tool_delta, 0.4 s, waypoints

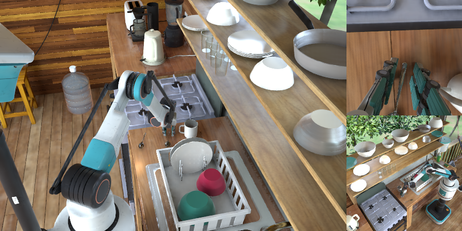R -21 1308 1497, 2 95 31, 100 0 -6, 32. Camera 1334, 0 62 78, 100 0 0

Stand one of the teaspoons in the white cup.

R500500500500500500468
